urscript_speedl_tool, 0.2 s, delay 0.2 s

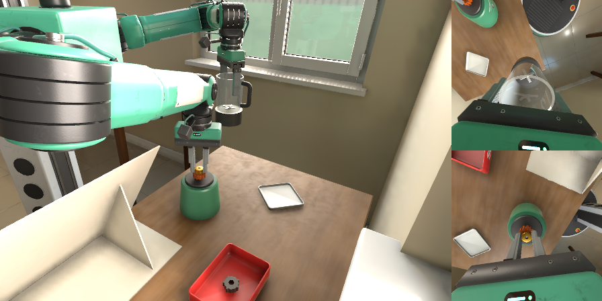R -60 393 615, 0 100 0, -100 0 4, 21. L 19 256 882, 0 100 0, -39 0 92, 87. Base. Camera 1329, 1 49 87, 100 -3 0

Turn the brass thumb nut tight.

speedl(in_tool([0.000, 0.000, 0.000, 0.00, 0.00, -0.90]), a=5) # right
rq_move(182) # right
speedl(in_tool([0.000, 0.000, 0.000, 0.00, 0.00, 0.00]), a=5) # left
rq_move(93) # left
set_base([0.000, 0.000, 0.00])
